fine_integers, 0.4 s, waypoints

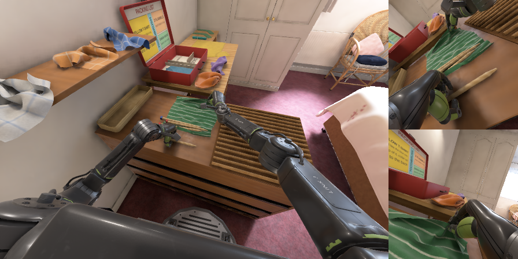R 753 59 740, 58 41 -70, 79 -8 60, 0, tips 14 42 125, 21 51 126, 4 49 126, -12 47 122, -27 49 109. L 446 203 693, 0 -5 -100, -100 8 -1, 13, tips 17 -27 106, 17 -67 108, 6 -44 74, -10 -40 66, -21 -39 59. Base. Head 12 50. Camera 98 17 1233, 63 13 -77, 21 -98 0
75274,5861,74040,18887,20222,11319,0,1380,4182,12471,2074,5076,12575,403,4895,12600,-1230,4729,12192,-2744,4885,10950,44573,20340,69296,21050,-22867,628,1345,1734,-2684,10650,1725,-6678,10798,634,-4380,7391,-960,-3994,6579,-2102,-3932,5926,0,0,0,2083,8722

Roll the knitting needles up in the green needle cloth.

75310,5869,74033,18889,20124,11215,0,1728,6114,11716,2052,4009,12112,463,4264,12267,-1230,4722,12193,-2751,4878,10950,44612,20366,68682,21063,-22862,632,1408,1733,-2648,10668,1722,-6648,10797,633,-4406,7402,-965,-4001,6578,-2079,-3923,5930,-5,-3,2,2061,8725
